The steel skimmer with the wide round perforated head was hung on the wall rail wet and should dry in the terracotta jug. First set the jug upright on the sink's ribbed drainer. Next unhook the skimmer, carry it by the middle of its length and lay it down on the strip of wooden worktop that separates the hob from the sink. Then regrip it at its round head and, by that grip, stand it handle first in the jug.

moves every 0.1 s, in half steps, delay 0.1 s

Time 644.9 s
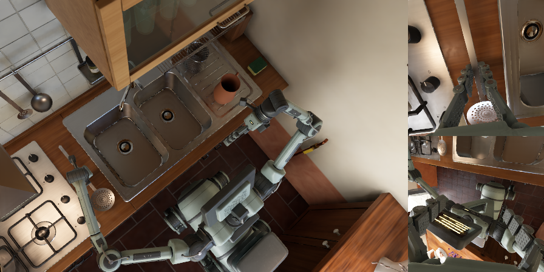C573 R575784325462588470571548551116e657791344 L424875297493599509576500565013e460832214

L500526500
L500522500
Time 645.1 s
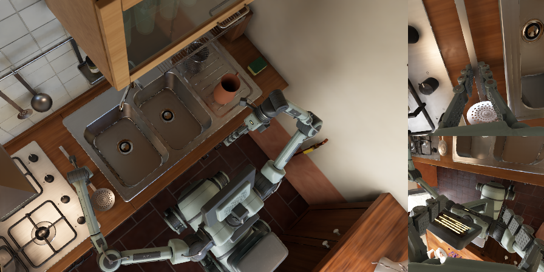C573 R575784325462588470571548551116e657791344 L424878297493599509576500565013e460833213

L500516500
L500512500
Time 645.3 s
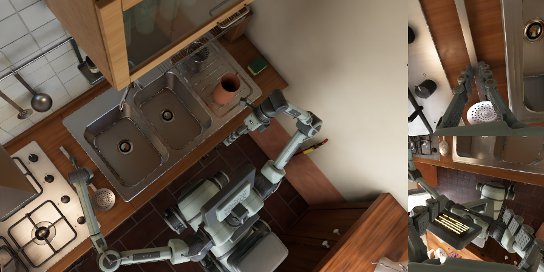C573 R575784325462588470571548551116e657791344 L424880297493599509576500565013e460834213

hold
hold
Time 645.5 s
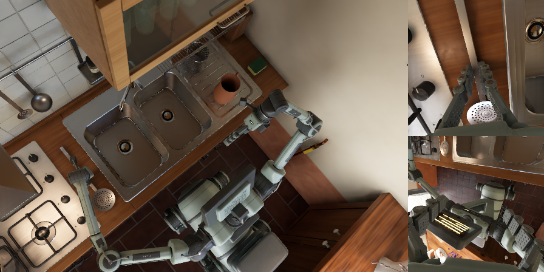C573 R575784325462588470571548551116e657791344 L424882297493599509576500565013e460834213

hold
L500500500500500500520
hold
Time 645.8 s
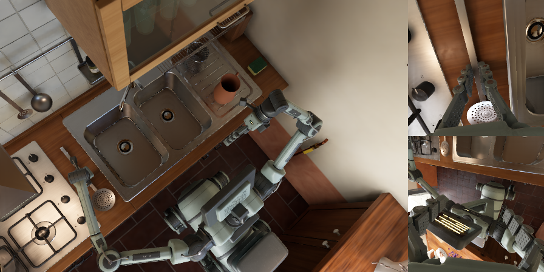C573 R575784325462588470571548551116e657791344 L424882297493599509576500565013e460834213

hold
L501498498
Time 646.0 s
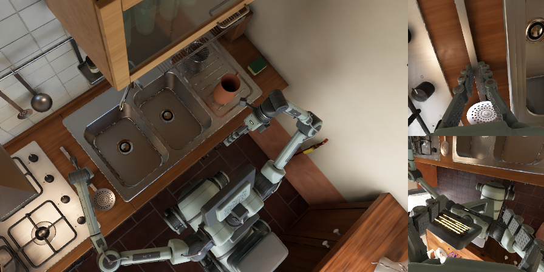C573 R575784325462588470571548551116e657791344 L424882297492599509576500565013e460834213

hold
hold
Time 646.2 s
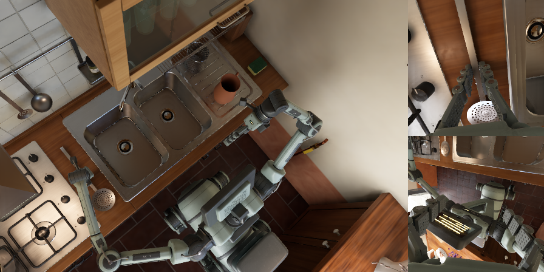C573 R575784325462588470571548551116e657791344 L424882297492599509576500565019e460834213

hold
hold
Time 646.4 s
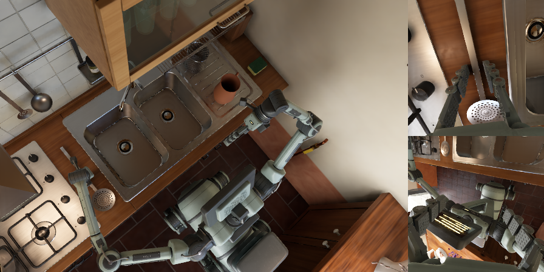C573 R575784325462588470571548551116e657791344 L424882296493599509576500565033e460834213

hold
hold
L504478495500500500530
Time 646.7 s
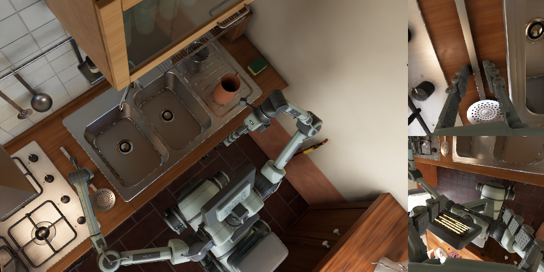C573 R575784325462588470571548551116e657791344 L424882296493599509576500565033e460834213

L510454488500500500540e505480491
L524440473500498503540e508478472
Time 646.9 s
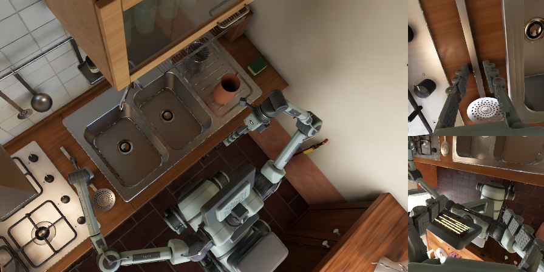C573 R575784325462588470571548551116e657791344 L424879296493599509576500565033e460834212

L537442458502498504540e509488453
L552468440505496504540e512506425
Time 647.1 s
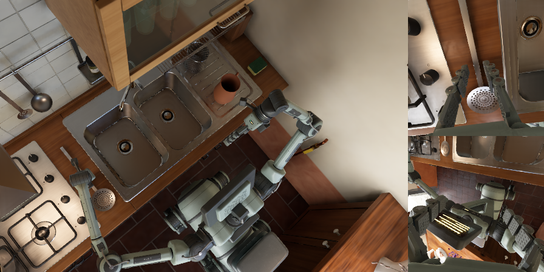C573 R575784325462588470571548551116e658791344 L428872292491599509576501565036e461831210

L561496426505496504540e516522408
L563508425502496501540
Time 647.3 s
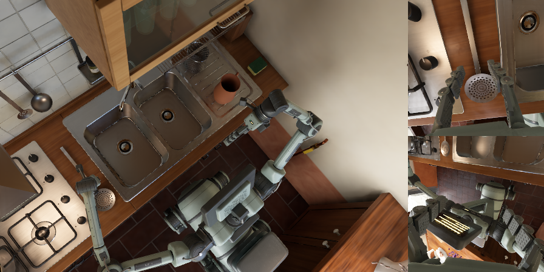C573 R575784325462588470571548551116e658791344 L434870285489599511575501566059e462832202

L557508431498498496540
L546504447497500495537
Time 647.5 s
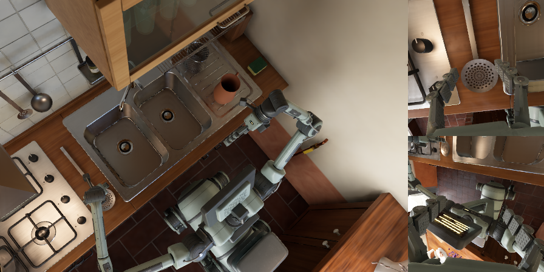C573 R575784325462588470571548551116e657791344 L441871277488599512574501567087e464835192

L531504464497500495500
L517504480
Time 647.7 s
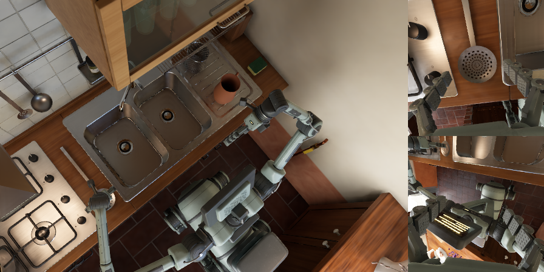C573 R575784325462588470571548551116e657791344 L445871272489599511574500567114e466838186

hold
hold
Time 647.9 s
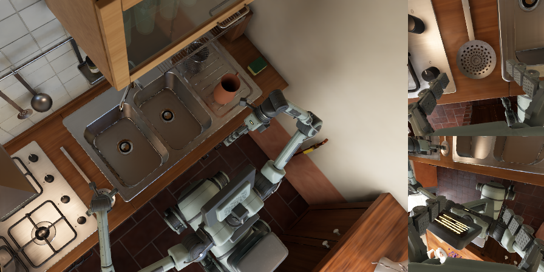C573 R575784325462588470571548551116e657791344 L446871270490599511574500567116e466839184

hold
L497518503
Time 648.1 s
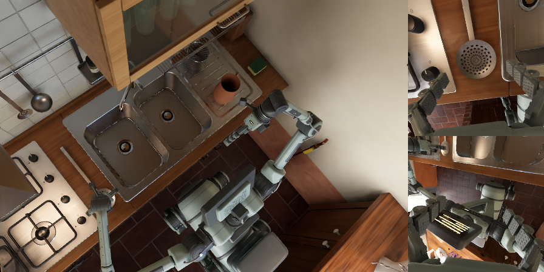C573 R575784325462588470571548551116e657791344 L446871270491599510574500567116e466839184

L496536505
L496546505
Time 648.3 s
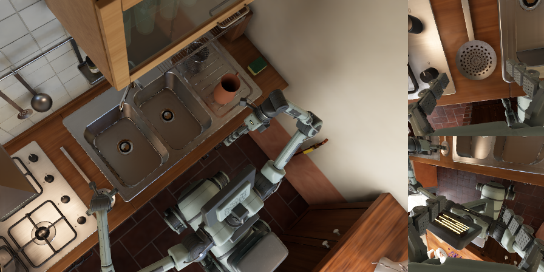C573 R575784325462588470571548551116e657791344 L446874270491599510574500567116e466839184

L495546506
L495542506
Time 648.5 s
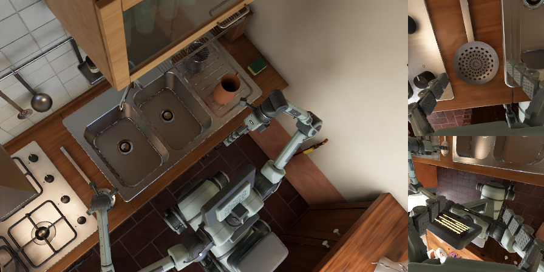C573 R575784325462588470571548551116e657791344 L446879271491599510574500567116e466840184

L498534506
L499518502500500500500
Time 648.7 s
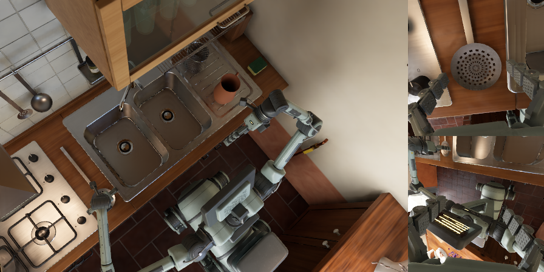C573 R575784325462588470571548551116e657791344 L445883272491599510574500567116e466842184

hold
hold
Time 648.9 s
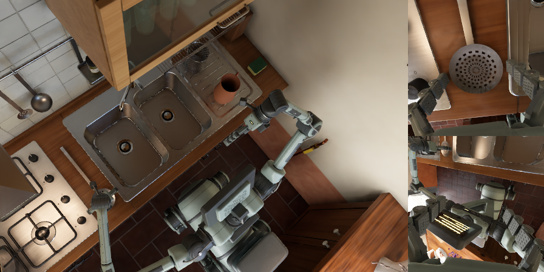C573 R575784325462588470571548551116e657791344 L445885272491599510574500567116e466842184

L500498500500500500465
hold
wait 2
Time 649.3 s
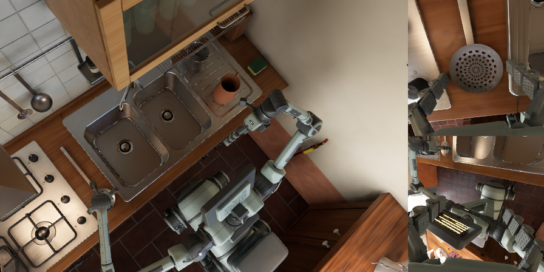C573 R575784325462588470571548551116e657791344 L445885272491599510574500567116e466842184

hold
hold
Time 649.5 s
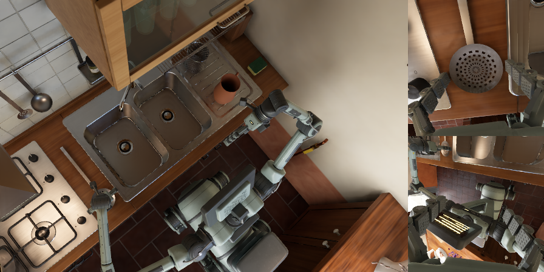C573 R575784325462588470571548551116e657791344 L445885272491599510574500567109e466842184

hold
hold
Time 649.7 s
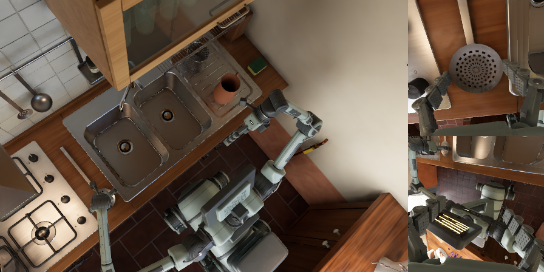C573 R575784325462588470571548551116e657791344 L445885272491599510574500567103e466842184

hold
hold
L509476511503494497500
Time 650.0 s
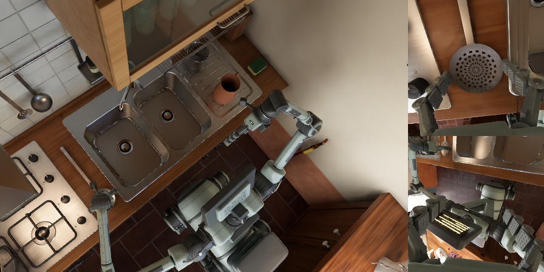C573 R575784325462588470571548551116e657791344 L445885272491599510574500567103e466842184

L520448520504488493500e496476517
L529424528506484490500e495464527
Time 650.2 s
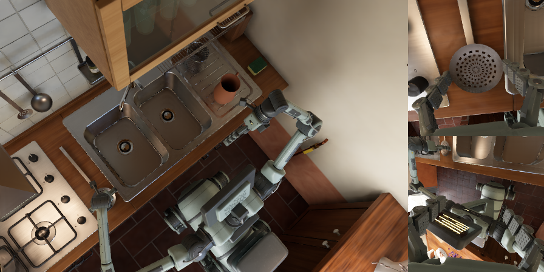C573 R575784325462588470571548551116e657791344 L446881273492599511572498570103e466842184

L534410534508480488500
L537404537508478488500
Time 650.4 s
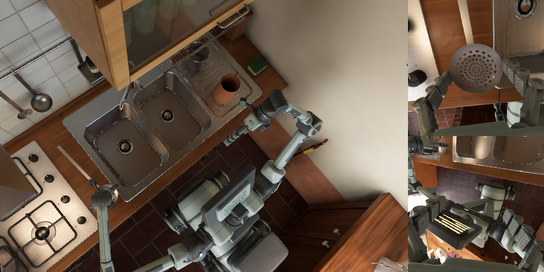C573 R575784325462588470571548551116e657791344 L450872276496599513567493574103e465838187

L537404537507478485500
L540404540509478484500
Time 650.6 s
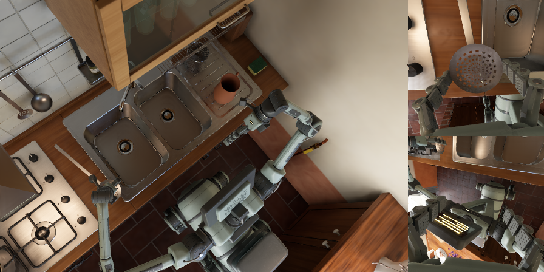C573 R575784325462588470571548551116e657791344 L454861281499599515559488580103e465833191

L540406543510478485500e503454537
L543410548512478484500e505454536
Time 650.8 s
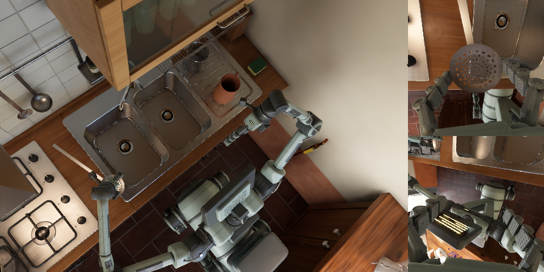C573 R575784325462588470571548551116e657791344 L458851285504598519551482584103e464829196

L546412551511478481500e507458535
L548416552513478479500
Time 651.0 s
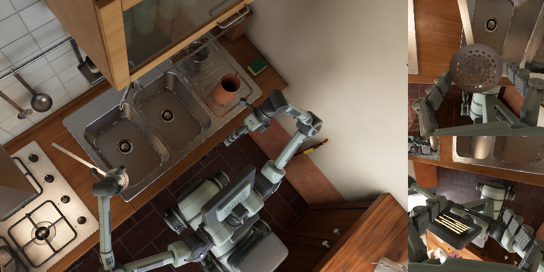C573 R575784325462588470571548551116e657791344 L463841291509597523542475587103e465824201

L551418555516480479500
L552420556516480479500
